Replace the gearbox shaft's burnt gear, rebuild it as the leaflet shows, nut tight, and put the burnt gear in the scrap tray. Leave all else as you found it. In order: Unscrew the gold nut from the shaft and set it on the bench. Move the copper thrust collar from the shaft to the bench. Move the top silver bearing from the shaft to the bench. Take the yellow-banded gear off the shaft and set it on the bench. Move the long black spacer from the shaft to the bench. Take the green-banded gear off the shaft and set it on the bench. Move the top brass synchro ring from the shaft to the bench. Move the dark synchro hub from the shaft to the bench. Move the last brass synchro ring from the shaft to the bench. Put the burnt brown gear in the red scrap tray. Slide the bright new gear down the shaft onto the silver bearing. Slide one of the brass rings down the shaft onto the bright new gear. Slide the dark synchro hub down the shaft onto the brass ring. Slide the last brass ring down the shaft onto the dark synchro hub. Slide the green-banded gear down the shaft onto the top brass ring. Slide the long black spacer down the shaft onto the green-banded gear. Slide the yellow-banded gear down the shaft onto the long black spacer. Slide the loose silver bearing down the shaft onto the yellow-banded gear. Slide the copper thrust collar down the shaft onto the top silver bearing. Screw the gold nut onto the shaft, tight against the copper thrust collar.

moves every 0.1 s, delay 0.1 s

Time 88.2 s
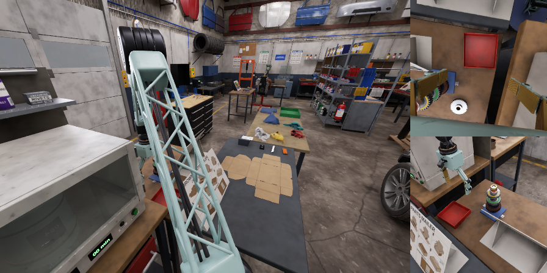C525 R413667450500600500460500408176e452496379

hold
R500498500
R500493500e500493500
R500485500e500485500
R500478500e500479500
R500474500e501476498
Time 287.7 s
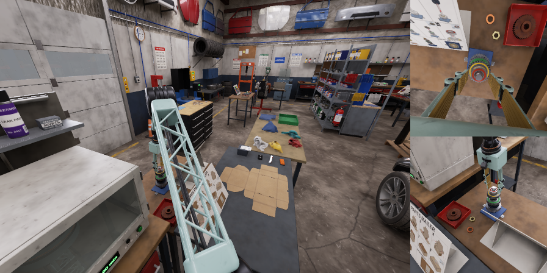C525 R406692507489599505460500408066e452539414

R511468494499500499500
R521479489499500498500
R534494481498500498500
R544505476498500497500
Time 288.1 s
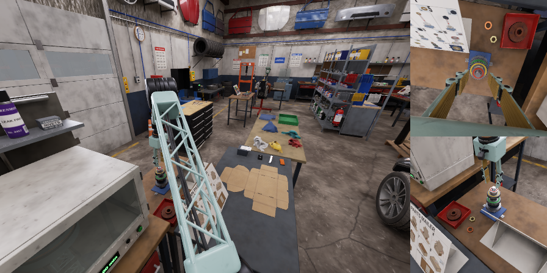C525 R410680504490599505460501408062e455530409

R548514473498500496500
R547519473497499496500
R546525474497499496500
R544531476497500496500
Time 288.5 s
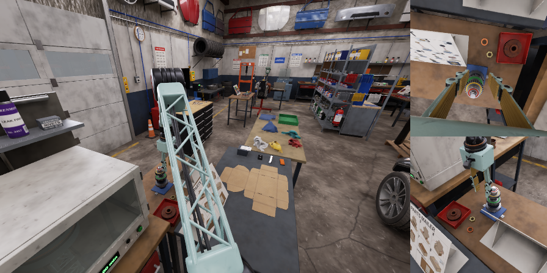C525 R429684494493600504461501408062e463521407

R538537478498500496500
R533542481498500496500
R528548484
R523552488499500497500
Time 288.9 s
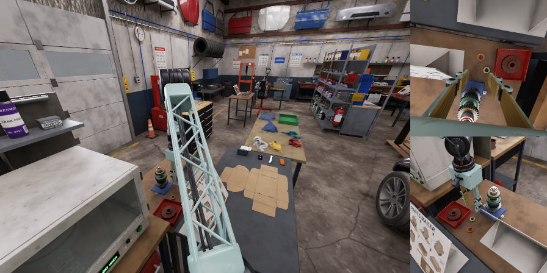C525 R445699485497600501461500408062e469524411

R516553491
R511552493499500498500
R507545495
R504536498
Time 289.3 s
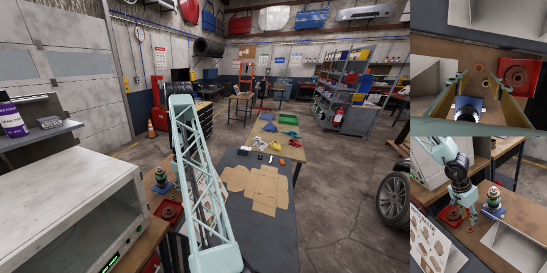C525 R453721480499600499461499408062e470537419

R501524500
R500515500
R500506500
hold
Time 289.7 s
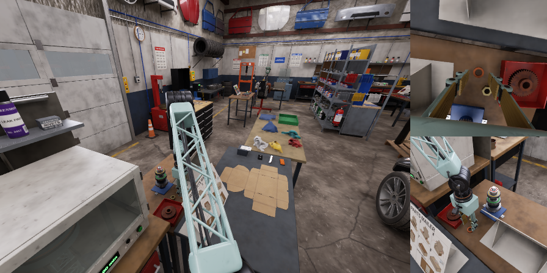C525 R454733480500600499461499408062e469546423

hold
hold
R500506500
R500512500
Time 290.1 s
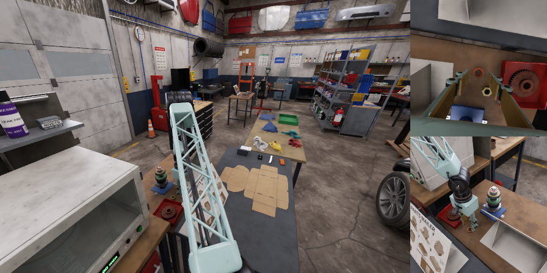C525 R454733480500600500461500408062e469546423

R500520500
R500522500
R500519499
R500511500
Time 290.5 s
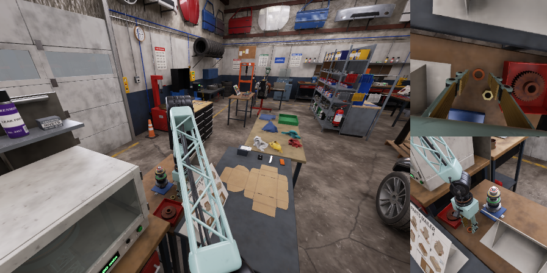C525 R454740480500600499461499408062e468552426

R500504500
hold
hold
R500500500501500500466
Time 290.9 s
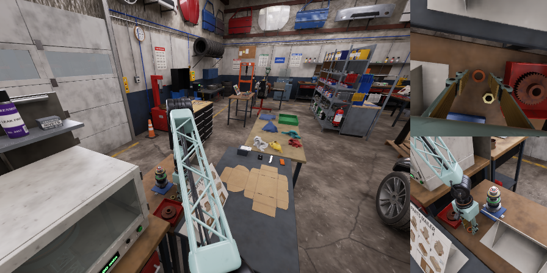C525 R454743480500600499461500408062e468555426

hold
hold
hold
hold
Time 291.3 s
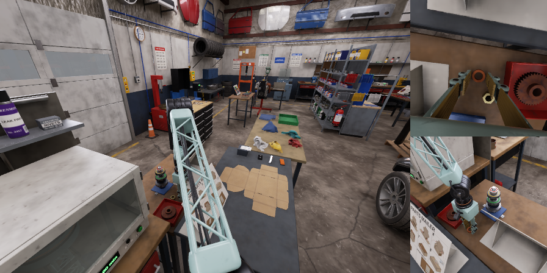C525 R454743480500600500461500408042e468554426

hold
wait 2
R500494500
R500487500
R500473500
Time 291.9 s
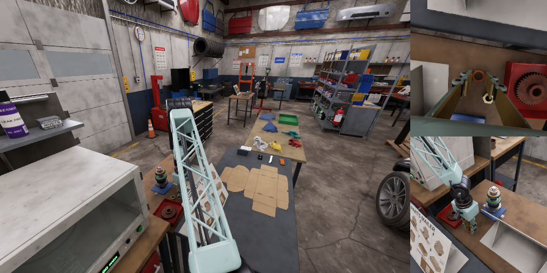C525 R454743480500600500461500408041e468554426

R500462500
R498450501
R495445502
R491443505
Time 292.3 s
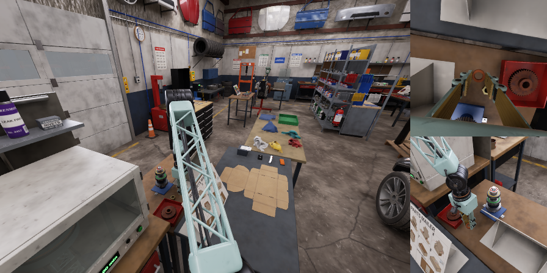C525 R454728480500600502461501408041e469542421

R487443508
R481446511
R476449513
R469453517
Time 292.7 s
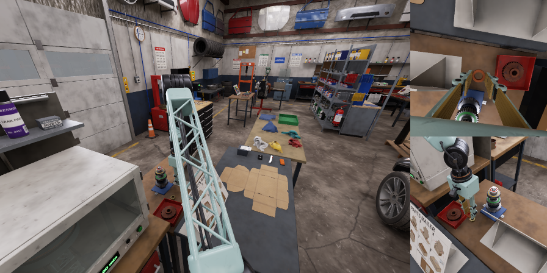C525 R449704483500600501461501408041e469527412

R464458520499500500500
R459465523
R455472525
R452478527
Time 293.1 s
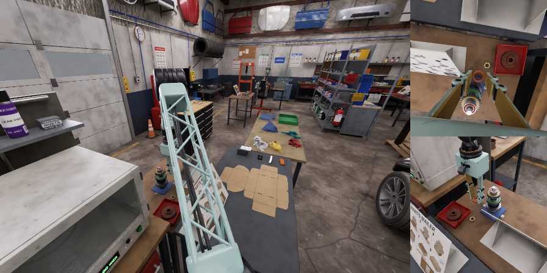C525 R434686491500600500461500408041e463523408

R451483528
R453490527
R457498524
R468510517
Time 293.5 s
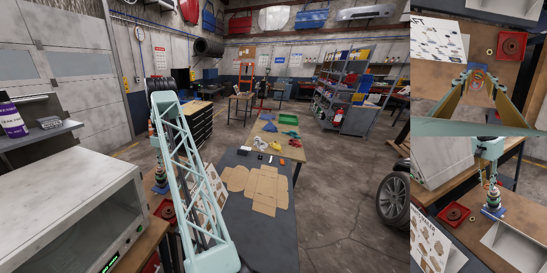C525 R415678502501600499461499408041e453532410

R480519511
R491521505
R497515502
R500507500
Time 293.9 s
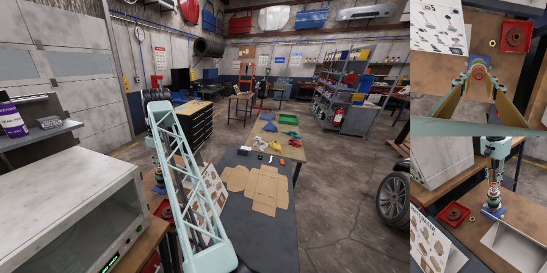C525 R406684507501600499461500408041e447542413

hold
hold
hold
hold
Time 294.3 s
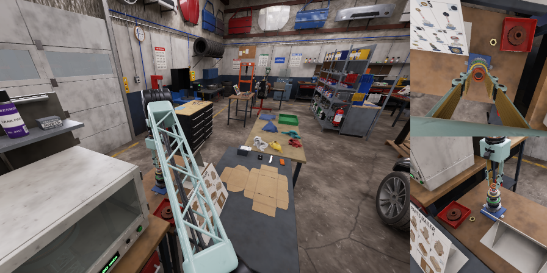C525 R406686507500600500461500408041e447542413

R499502500
R499504500
R500506500
R500505500
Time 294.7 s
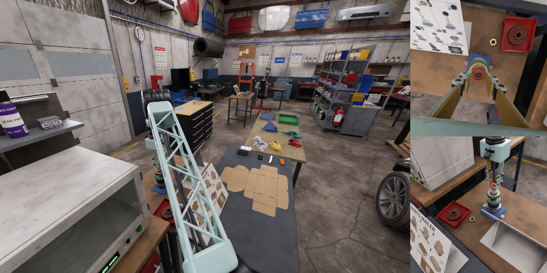C525 R405687507500600500461500408041e447543414

R500505500
R500505500
R500505500
R500505500
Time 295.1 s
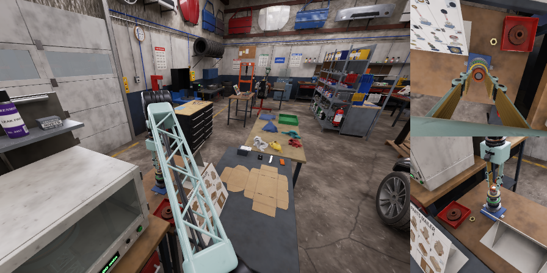C525 R405689507500600500461500408041e447544414

R500505500
R500505500
hold
hold
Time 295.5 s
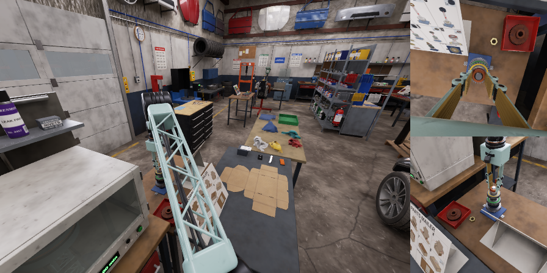C525 R405691507500600500461500408041e447545415

hold
R500500500500500500515
hold
hold
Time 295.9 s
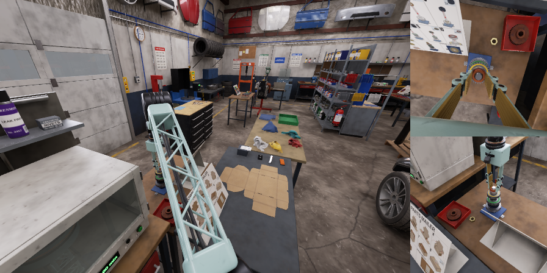C525 R405691507500600500461500408042e447545415

hold
hold
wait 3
R500494500
R501487500
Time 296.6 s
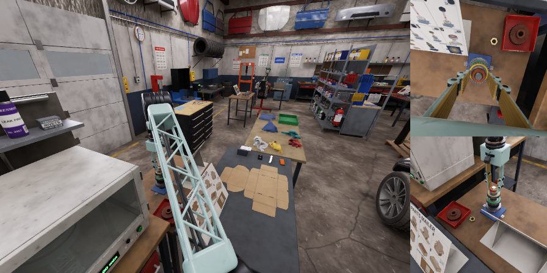C525 R405691507500600500461500408056e447545415

R502476499500498500500
R503472497500495500500
R505475494500492500500
R508485491499488500500
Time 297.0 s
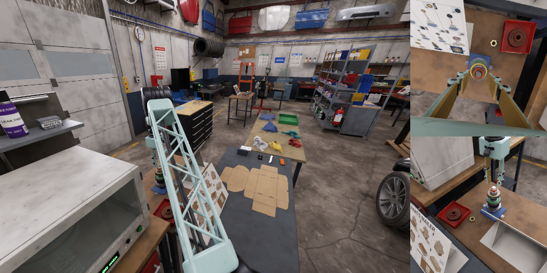C525 R406681506500600501465501406056e448540412

R509493491499485499500
R511496489499484499500
R511497488499482500500
R513498487499481500500
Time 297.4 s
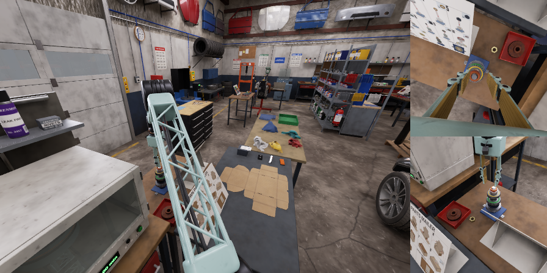C525 R411678502500600500486500401056e450533409

R513501487499481500500
R512502486500481499500
R512502487500481499500
R512503487499481499500
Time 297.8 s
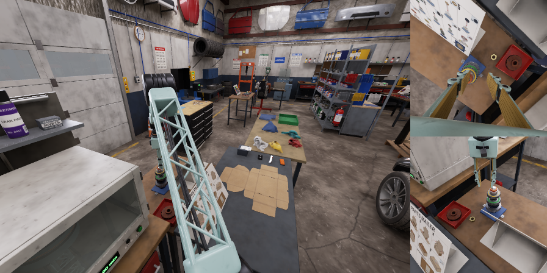C525 R416679496500600501515501401056e453527407

R513506487499481500500
R513507487499481500500
R513508487500481500500
R512511487500481499500
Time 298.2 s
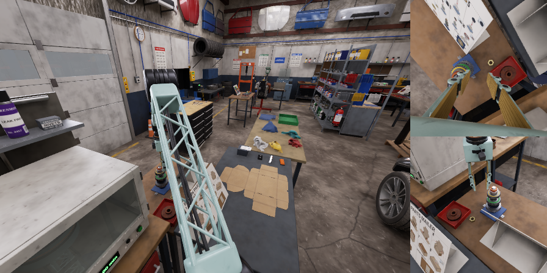C525 R421681491500600501543501410056e456523405

R512514486499481499500
R512516487499480499500
R513520488499480500500
R513524487500481500500
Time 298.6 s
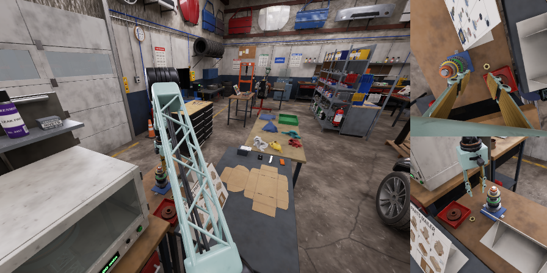C525 R426687485500600500567500426056e457521405

R512531487500481500500
R512539487500481500500
R511548488500483499500
R510552490500486500500
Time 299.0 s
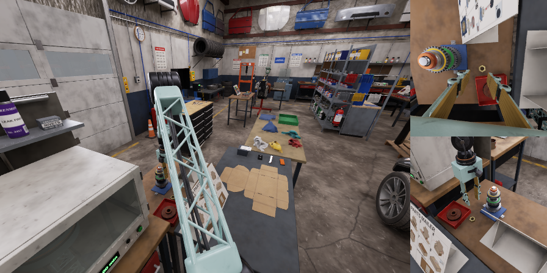C525 R431702480500600500585500447056e458525408

R507554492500490500500
R505552495500493500500
R503544497
R501536499501499500500
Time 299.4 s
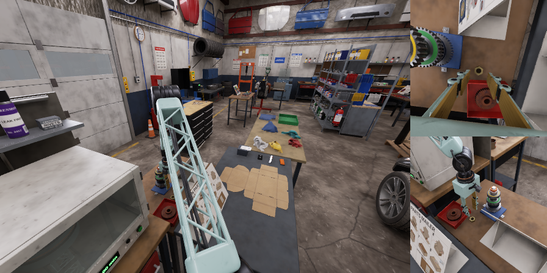C525 R434724477500600499592500460056e457539416

R501523500
R500514500
R500506500
hold
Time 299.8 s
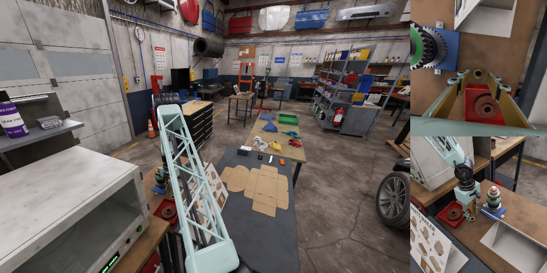C525 R434733477500600500592500460056e455548419

hold
R500505500
R500511500
R500519500
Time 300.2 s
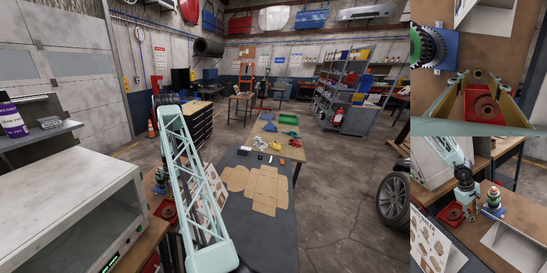C525 R434734477500600500592500460056e455548420

R500522500
R500519500
R500511500
R500504500
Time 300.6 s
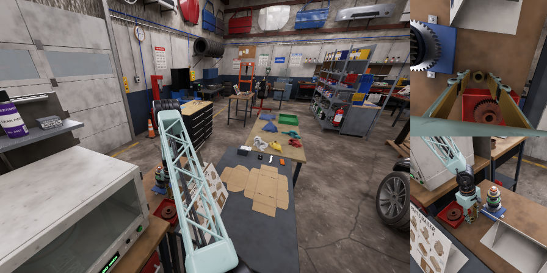C525 R434742477500600500592500460056e454555422

hold
R500500500
R500500500500500500466
R500500500
hold
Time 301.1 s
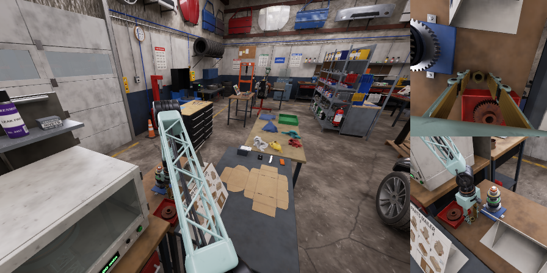C525 R434743477500600500592500460056e454556422

hold
hold
hold
hold
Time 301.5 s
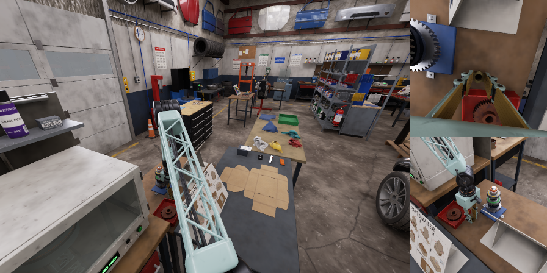C525 R434743477500600500592500460035e454556422

hold
R500494500
R500487500
R500474500
R500463500500499500500
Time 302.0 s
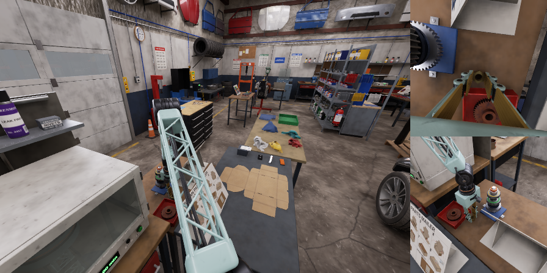C525 R434739477500600500592500460035e455553422

R497451503499498500500
R493445507499496500500
R488445512498493499500
R484447516498490499500
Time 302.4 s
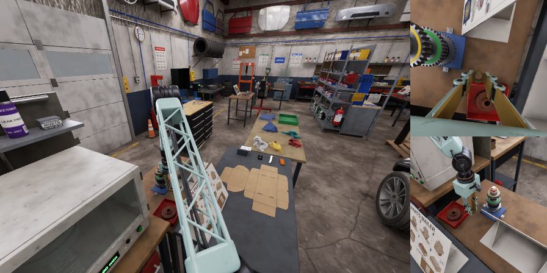C525 R432719479499600501593501464035e456539415

R480450522499488499500
R476454525499486500500
R472456529500483500500
R471460531500482500500
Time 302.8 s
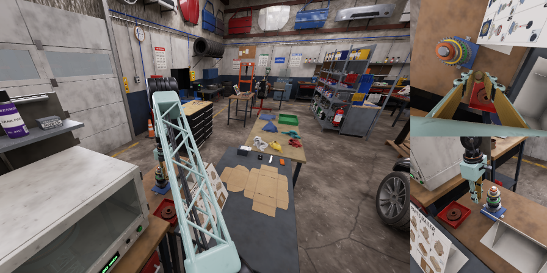C525 R424698488500600500598500482035e455531410

R470464532500482500500
R470467532501482501500
R473475528501484501500
R478483523501487501500
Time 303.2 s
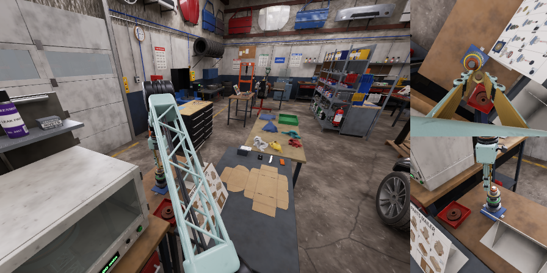C525 R412683501501600499600499508035e451534410

R484500517501491501500
R490513510501494501500
R495517505
R499513502
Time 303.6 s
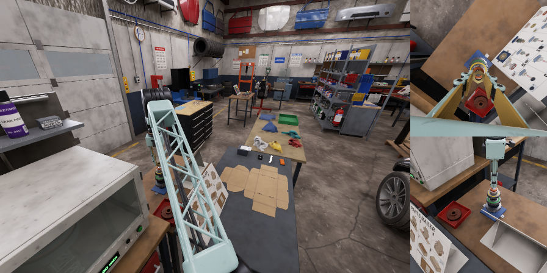C525 R406683507501600499598500520035e448541413

R500507500
hold
hold
hold
